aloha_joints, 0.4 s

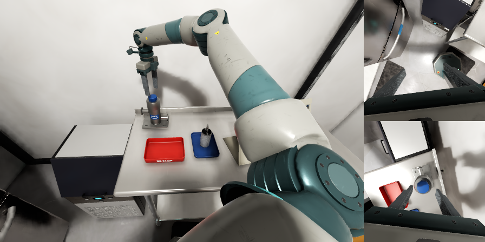R joints 110 31 -129 57 -59 77 168, 753 -337 1181, 0 -1 -100, 47 -88 1, 76. L joints -10 118 24 140 -66 77 -125, 351 396 1255, 5 1 -100, -3 -100 -2, 128. Torso joints 859. Base. Head -40 44. Camera 102 -12 1594, 56 -48 -68, -64 -77 2
[-0.179, 2.066, 0.426, 2.449, -1.153, 1.341, -2.184, 1.00, 1.912, 0.539, -2.253, 0.989, -1.022, 1.340, 2.930, 0.60, 0.859, 0.000, 0.000, 0.000, -0.691, 0.765]

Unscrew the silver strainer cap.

[-0.177, 2.066, 0.426, 2.447, -1.154, 1.343, -2.183, 1.00, 1.880, 0.553, -2.253, 1.018, -1.033, 1.292, 2.935, 0.60, 0.859, 0.000, 0.000, 0.000, -0.690, 0.765]
